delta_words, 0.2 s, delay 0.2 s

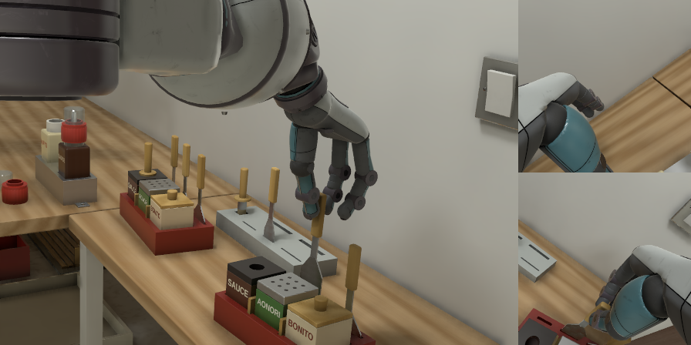R 105 324 957, 1 100 1, 80 -1 60, 10, tips 30 47 154, 30 72 154, 6 83 154. L -354 251 1607, 0 100 0, -90 0 -44, 119, tips 21 14 152, 30 -130 154, 6 -130 154. Base. Camera 516, 2 29 96, 100 -7 0

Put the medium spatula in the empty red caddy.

R left 1 down 8 away 1 tipaway 0 close 10t502512496i500490497m500500500 L left 1 down 1 away 1 tipaway 0
